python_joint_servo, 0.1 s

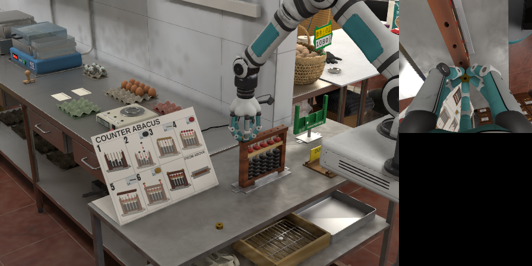R joints -6 43 97 0 40 -104, 619 62 208, 0 0 -100, -35 94 0, 18, tips 0 -17 145, 16 -5 145, 10 13 146, -11 14 146, -17 -4 145. Torso joints 866. Base. Camera -635 1212 987, 73 -55 -41, -61 -79 0
arm.servo_j([-0.109, 0.754, 1.684, -0.002, 0.706, -1.818])
arm.gripper.move(0.018)
arm.move_thumb(0.000, -0.017, 0.145)
arm.move_index(0.016, -0.005, 0.145)
arm.move_middle(0.010, 0.013, 0.146)
arm.move_ring(-0.011, 0.014, 0.146)
arm.move_little(-0.017, -0.004, 0.145)
torso.move(0.866)
base.move(0.000, 0.000, 0.000)

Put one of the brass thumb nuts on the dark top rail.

arm.servo_j([-0.107, 0.756, 1.683, 0.000, 0.707, -1.359])
arm.gripper.move(0.003)
arm.move_thumb(-0.001, -0.006, 0.139)
arm.move_index(0.002, 0.001, 0.137)
arm.move_middle(0.001, 0.000, 0.137)
arm.move_ring(-0.002, -0.004, 0.134)
arm.move_little(0.000, 0.002, 0.135)
